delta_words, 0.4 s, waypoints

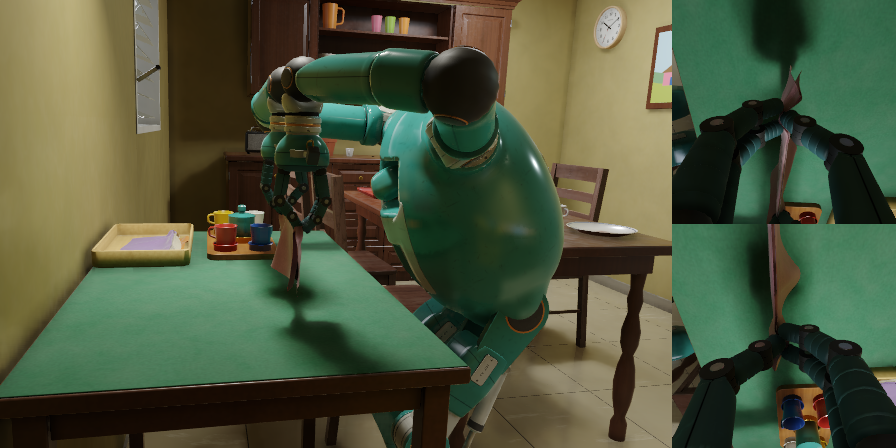R -101 159 1091, -2 100 1, -97 -1 -24, 0, tips 0 -7 145, 12 3 146, -12 4 147. L -54 160 919, 0 100 0, -97 0 -24, 0, tips 0 5 146, 12 -9 147, -12 -7 147. Base. Camera 1105, 1 17 98, 100 -4 0

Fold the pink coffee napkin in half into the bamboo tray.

R away 1t500522487i500483491m500481490 L right 0 tipaway 0t500475485i500520490m500520489 B526443500
